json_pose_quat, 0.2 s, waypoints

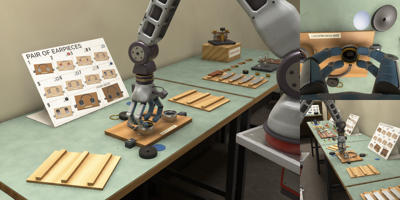R 511 -405 872, 0 0 -100, 94 33 0, 32, tips 19 -25 130, 18 23 130, -18 23 130, -18 -23 131. Camera 1047 502 1336, -49 -80 -34, -85 53 -2
{"arm": {"position": [0.511, -0.405, 0.872], "rotation": [0.001, -0.579, -0.815, 0.001], "gripper": 0.032, "thumb": [0.019, -0.025, 0.130], "index": [0.018, 0.023, 0.130], "middle": [-0.018, 0.023, 0.130], "ring": [-0.018, -0.023, 0.131]}}

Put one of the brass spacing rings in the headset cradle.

{"arm": {"position": [0.511, -0.405, 0.867], "gripper": 0.030, "thumb": [0.019, -0.024, 0.130], "index": [0.018, 0.022, 0.129], "middle": [-0.018, 0.022, 0.130], "ring": [-0.018, -0.021, 0.129]}}
